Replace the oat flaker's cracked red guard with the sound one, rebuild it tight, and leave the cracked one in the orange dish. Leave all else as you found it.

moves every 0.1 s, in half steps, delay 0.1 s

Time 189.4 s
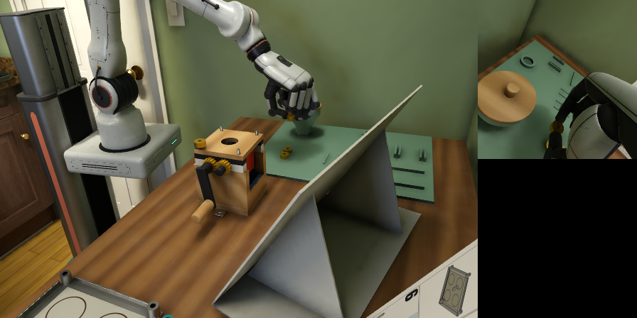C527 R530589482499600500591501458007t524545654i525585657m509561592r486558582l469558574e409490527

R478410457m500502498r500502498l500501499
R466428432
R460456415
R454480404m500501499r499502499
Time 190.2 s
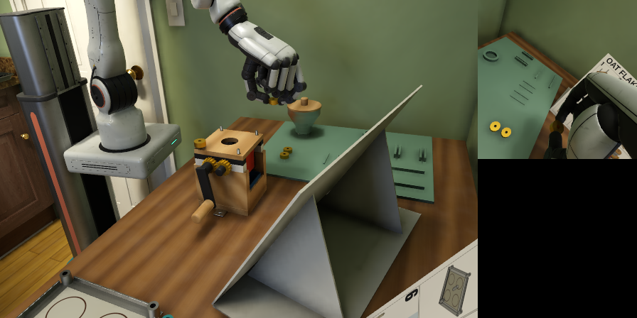C527 R516570453499600501591501459008t524545654i525584656m509564589r485561579l469559572e405489525

R452498404
R452498402
R452500402
R452500408
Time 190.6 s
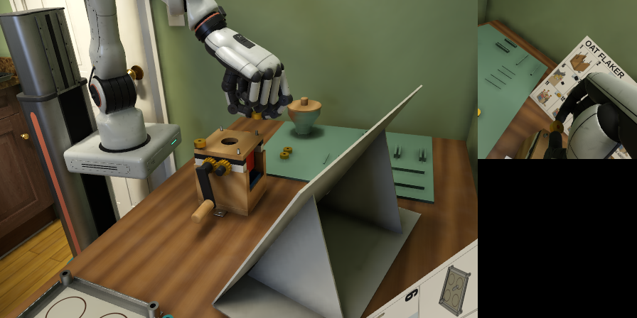C527 R504569429499600501591501459008t524545654i525584656m509564589r485561579l469559572e409491518

R458500419
R464504430
R475514455
R487522478
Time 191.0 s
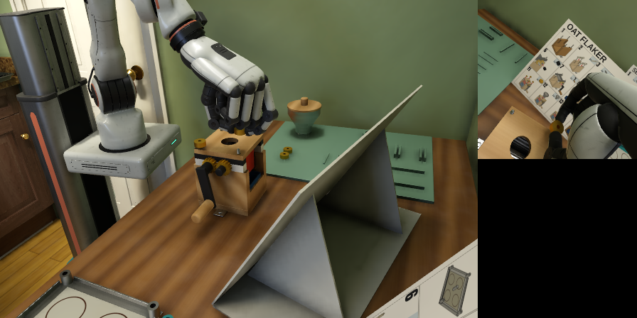C527 R496570412499600501591501459008t524545654i525584656m509564589r485561579l469559572e411493508

R495516493
hold
Rt501506499
hold
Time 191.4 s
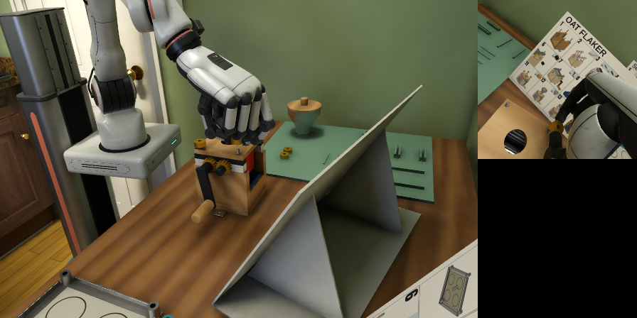C527 R495573409499600501591501459008t524545654i525584656m509564589r485561579l469559572e412494506

hold
hold
hold
R501496504
hold
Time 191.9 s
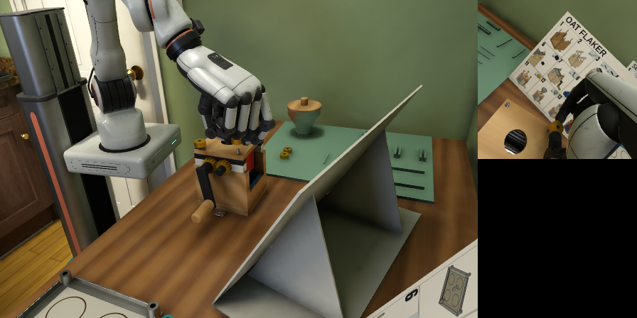C527 R495573410499600501591501459008t525545655i525584656m509564589r485561579l469559572e412494506

hold
hold
R498508500
R500516500
